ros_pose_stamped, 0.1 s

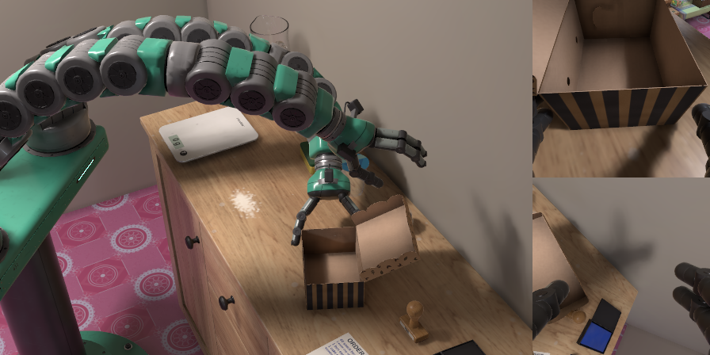R 923 -40 291, 72 20 -66, 69 -10 72, 93, tips 0 -56 146, 12 54 147, -12 54 147. L 783 16 41, 20 -80 -56, -98 -21 -4, 126, tips 0 73 146, 12 -72 147, -12 -70 147. Camera 1077 -1230 1234, -25 74 -62, 96 28 -6
right_pose: {position: {x: 0.9233, y: -0.0395, z: 0.2911}, orientation: {x: 0.649, y: 0.640, z: 0.360, w: 0.200}}
right_gripper: {position: 0.0929}
right_thumb: {thumb_x: 0.0000, thumb_y: -0.0556, thumb_z: 0.1458}
right_index: {index_x: 0.0115, index_y: 0.0544, index_z: 0.1470}
right_middle: {middle_x: -0.0115, middle_y: 0.0544, middle_z: 0.1470}
left_pose: {position: {x: 0.7833, y: 0.0161, z: 0.0410}, orientation: {x: 0.681, y: -0.563, z: 0.376, w: 0.280}}
left_gripper: {position: 0.1261}
left_thumb: {thumb_x: 0.0000, thumb_y: 0.0725, thumb_z: 0.1457}
left_index: {index_x: 0.0115, index_y: -0.0717, index_z: 0.1466}
left_middle: {middle_x: -0.0115, middle_y: -0.0696, middle_z: 0.1471}

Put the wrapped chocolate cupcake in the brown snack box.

right_pose: {position: {x: 0.9095, y: -0.0392, z: 0.3264}, orientation: {x: 0.704, y: 0.607, z: 0.340, w: 0.141}}
right_gripper: {position: 0.0931}
right_thumb: {thumb_x: 0.0000, thumb_y: -0.0557, thumb_z: 0.1458}
right_index: {index_x: 0.0115, index_y: 0.0545, index_z: 0.1470}
right_middle: {middle_x: -0.0115, middle_y: 0.0545, middle_z: 0.1470}
left_pose: {position: {x: 0.7805, y: 0.0386, z: 0.0600}, orientation: {x: 0.688, y: -0.556, z: 0.373, w: 0.280}}
left_gripper: {position: 0.1239}
left_thumb: {thumb_x: 0.0000, thumb_y: 0.0695, thumb_z: 0.1457}
left_index: {index_x: 0.0115, index_y: -0.0677, index_z: 0.1466}
left_middle: {middle_x: -0.0115, middle_y: -0.0666, middle_z: 0.1461}
